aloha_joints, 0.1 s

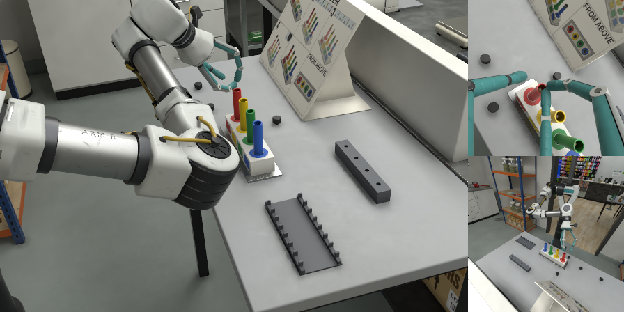R joints 60 20 -70 110 27 -90 155, 673 42 151, 65 13 -75, 18 -98 -1, 22, tips 0 -38 200, 6 4 200, -6 3 200. Torso joints 427. Base. Camera 41 -855 679, 47 68 -56, 80 -60 -6
[1.054, 0.354, -1.216, 1.925, 0.469, -1.577, 2.704, 0.12, 0.000, -0.038, 0.200, 0.006, 0.004, 0.200, -0.006, 0.003, 0.200, 0.427, 0.000, 0.000, 0.000]

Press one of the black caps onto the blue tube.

[1.005, 0.401, -1.256, 1.976, 0.469, -1.457, 2.606, 0.12, 0.000, -0.038, 0.200, 0.006, 0.004, 0.200, -0.005, 0.003, 0.200, 0.427, 0.000, 0.000, 0.000]
